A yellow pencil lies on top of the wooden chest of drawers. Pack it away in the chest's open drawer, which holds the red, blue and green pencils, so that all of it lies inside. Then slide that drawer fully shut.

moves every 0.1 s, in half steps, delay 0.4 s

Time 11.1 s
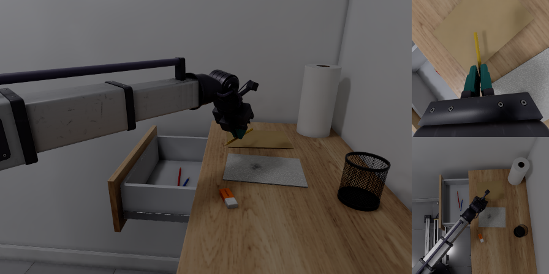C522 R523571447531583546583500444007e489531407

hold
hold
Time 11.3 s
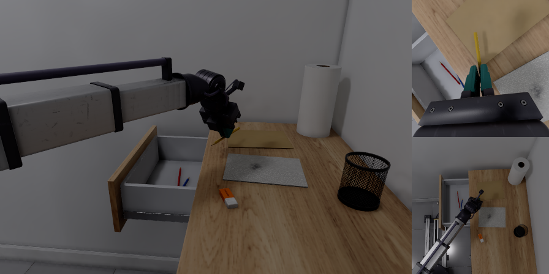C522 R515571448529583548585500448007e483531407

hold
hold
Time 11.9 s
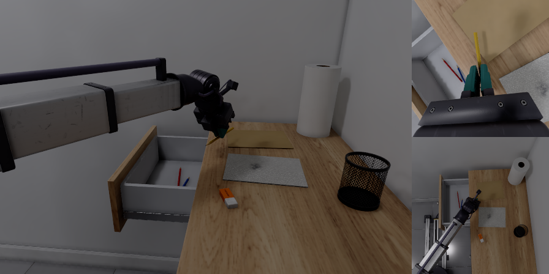C522 R512571448528583548586500450007e481531406

R401500512500448500500
R385500514500440500500
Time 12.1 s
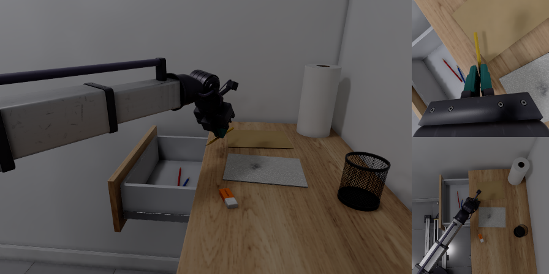C522 R511571448528583548587500450007e481531406

R379500515500438502500
R381500515500438502500
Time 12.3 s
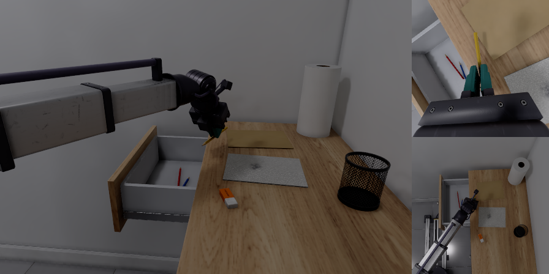C522 R506571449524583551591500458007e479531406

R389500512500442502500
R412500508500454502500
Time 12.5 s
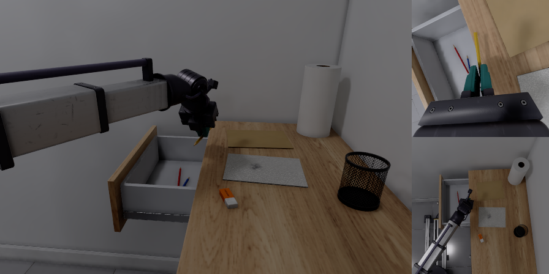C522 R496571450514583554597499476007e474531405

R440500506500468502500
R472500504
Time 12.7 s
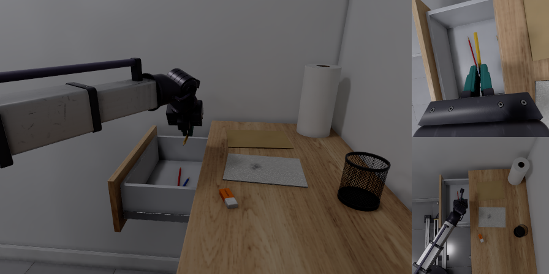C522 R484571452503583556600499496007e468531405

R490500501500494500500
hold
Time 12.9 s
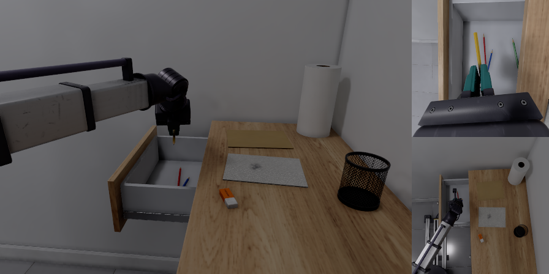C522 R473571453492583555599499515007e463531406

hold
hold
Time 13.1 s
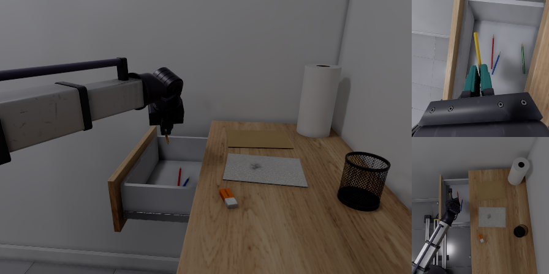C522 R468571454487583554597500524007e461531406

R500502500
R500510500e502510500
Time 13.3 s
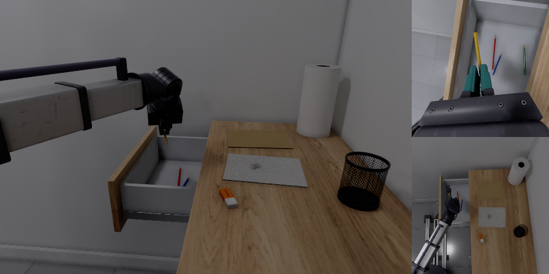C522 R468571454486583554597500525007e460531407

R500522500e502522500
R500536500e502534500
R500546500e502544502
R500556500e501550504
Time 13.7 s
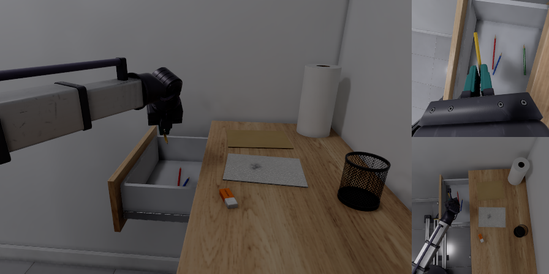C522 R468571454486583554597500525007e460531407

R500564500e501548506
R500560500e501548506
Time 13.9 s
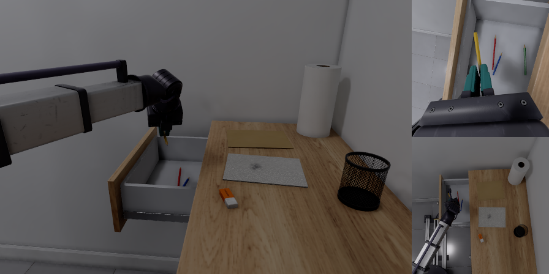C522 R468573454486583554597500525007e460533407

R500560500e501548504
R500558500e502548502
